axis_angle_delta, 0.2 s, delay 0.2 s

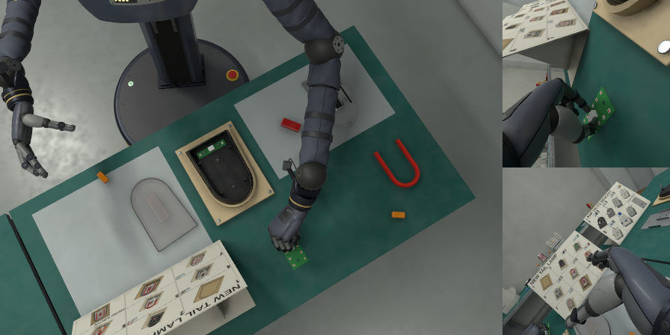R 410 -221 257, 54 83 -14, 84 -54 2, 96, tips 15 -12 123, 21 106 124, 4 106 125, -13 107 122, -28 104 102. L 642 301 16, 55 22 -81, -43 90 -4, 8, tips 15 -31 124, 15 -63 126, 6 -43 74, -10 -40 66, -22 -39 60. Base. Camera 807 186 1426, -26 2 -97, 9 100 0

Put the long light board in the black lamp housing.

right position: 0.0 0.0 0.0
left position: -0.1 0.0 -0.3; rotation: 0.31 0.84 -0.44 0.1; gripper: 0.0; thumb: 0.1 -0.6 0.0; index: 0.1 0.9 0.0; middle: 0.0 0.0 0.0; ring: 0.0 0.0 0.0; little: 0.0 -0.1 -0.1
base: 0.0 0.0 0.0
